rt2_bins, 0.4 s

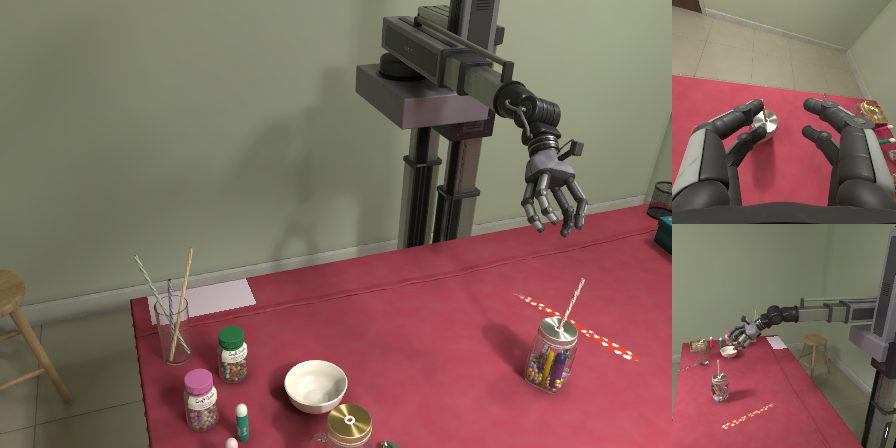R 140 875 1076, 24 78 -58, 95 -6 31, 44, tips 18 -30 146, 18 30 147, -18 30 147, -18 -30 147. Camera 901 1667 1648, -31 -81 -50, -94 35 3

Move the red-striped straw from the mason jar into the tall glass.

0 105 145 132 136 140 126 167 128 128 128 128 128 128 128 128 128 128 128 128
